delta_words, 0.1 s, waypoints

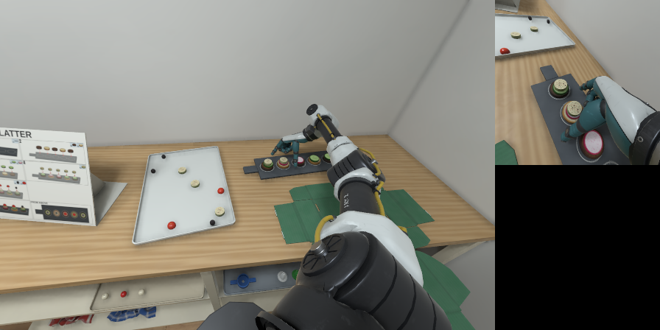R 174 538 644, -22 93 -28, -77 0 64, 71, tips 15 -12 123, 15 106 124, 7 44 74, -10 41 64, -22 40 58. Base. Head -46 40. Camera 586, 2 67 74, 100 -3 0

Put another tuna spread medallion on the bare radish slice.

R up 3 close 2t500505501i500494501m500500500r499500501l501500501 B501500500 E502499
